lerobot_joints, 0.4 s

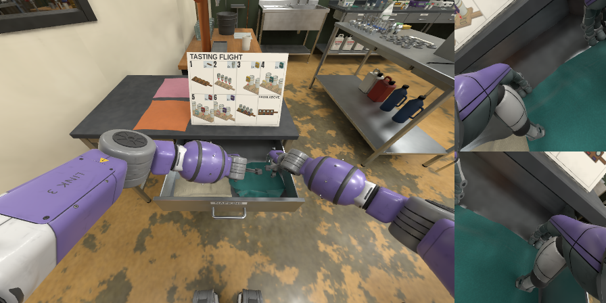R joints 62 41 -66 85 22 -48 56, 555 -205 737, 2 0 -100, 100 1 2, 67, tips 15 6 124, 21 88 126, 4 88 125, -13 89 121. L joints 92 7 -115 74 29 -60 103, 534 -36 737, 1 0 -100, -100 -5 -1, 66, tips 15 -6 124, 21 -87 125, 4 -87 125, -12 -89 122. Torso joints 450. Base. Head 0 50. Camera 155 0 1331, 64 0 -77, 0 -100 0
{"right_j1.pos": 62.0, "right_j2.pos": 41.5, "right_j3.pos": -65.9, "right_j4.pos": 84.9, "right_j5.pos": 21.8, "right_j6.pos": -47.7, "right_j7.pos": 56.1, "right_grip.pos": 69, "right_thumb_x.pos": 15.0, "right_thumb_y.pos": 6.3, "right_thumb_z.pos": 124.1, "right_index_x.pos": 21.4, "right_index_y.pos": 88.2, "right_index_z.pos": 125.6, "right_middle_x.pos": 3.7, "right_middle_y.pos": 87.9, "right_middle_z.pos": 125.0, "right_ring_x.pos": -12.9, "right_ring_y.pos": 88.6, "right_ring_z.pos": 121.4, "left_j1.pos": 91.7, "left_j2.pos": 6.9, "left_j3.pos": -114.9, "left_j4.pos": 74.2, "left_j5.pos": 29.4, "left_j6.pos": -59.6, "left_j7.pos": 103.0, "left_grip.pos": 69, "left_thumb_x.pos": 14.8, "left_thumb_y.pos": -5.9, "left_thumb_z.pos": 124.4, "left_index_x.pos": 20.9, "left_index_y.pos": -87.4, "left_index_z.pos": 125.1, "left_middle_x.pos": 4.0, "left_middle_y.pos": -87.3, "left_middle_z.pos": 125.5, "left_ring_x.pos": -12.4, "left_ring_y.pos": -88.6, "left_ring_z.pos": 121.7, "t1.pos": 450.1, "forward.pos": 0.0, "left.pos": 0.0, "turn_left.pos": 0.0, "pan.pos": -0.1, "tilt.pos": 49.9}

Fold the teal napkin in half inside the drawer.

{"right_j1.pos": 61.7, "right_j2.pos": 40.8, "right_j3.pos": -65.9, "right_j4.pos": 83.6, "right_j5.pos": 21.3, "right_j6.pos": -46.8, "right_j7.pos": 56.1, "right_grip.pos": 70, "right_thumb_x.pos": 15.1, "right_thumb_y.pos": 6.0, "right_thumb_z.pos": 124.1, "right_index_x.pos": 21.3, "right_index_y.pos": 88.2, "right_index_z.pos": 124.8, "right_middle_x.pos": 3.8, "right_middle_y.pos": 87.4, "right_middle_z.pos": 125.0, "right_ring_x.pos": -12.8, "right_ring_y.pos": 88.8, "right_ring_z.pos": 121.3, "left_j1.pos": 91.0, "left_j2.pos": 6.6, "left_j3.pos": -115.0, "left_j4.pos": 73.2, "left_j5.pos": 28.9, "left_j6.pos": -59.0, "left_j7.pos": 103.0, "left_grip.pos": 69, "left_thumb_x.pos": 14.9, "left_thumb_y.pos": -6.3, "left_thumb_z.pos": 124.3, "left_index_x.pos": 20.9, "left_index_y.pos": -87.6, "left_index_z.pos": 125.1, "left_middle_x.pos": 4.1, "left_middle_y.pos": -87.5, "left_middle_z.pos": 125.5, "left_ring_x.pos": -12.4, "left_ring_y.pos": -88.8, "left_ring_z.pos": 121.7, "t1.pos": 450.1, "forward.pos": 0.0, "left.pos": 0.0, "turn_left.pos": 0.0, "pan.pos": -0.1, "tilt.pos": 49.9}
